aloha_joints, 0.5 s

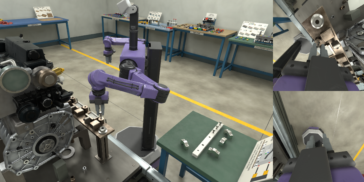R joints 98 108 88 134 53 118 -163, 319 -411 175, 0 1 -100, -50 -86 0, 30. L joints 98 138 102 134 47 135 -139, 191 510 228, 0 0 -100, 100 8 0, 15. Torso joints 665. Base. Camera -28 1306 823, 3 -87 -49, -100 -5 3
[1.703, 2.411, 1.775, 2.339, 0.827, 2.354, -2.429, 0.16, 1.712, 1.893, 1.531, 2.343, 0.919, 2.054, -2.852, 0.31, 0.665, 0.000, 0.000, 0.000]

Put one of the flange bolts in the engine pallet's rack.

[1.704, 2.444, 1.768, 2.349, 0.831, 2.341, -2.451, 0.00, 1.713, 1.894, 1.534, 2.346, 0.918, 2.058, -2.852, 0.31, 0.664, 0.000, 0.000, -0.001]
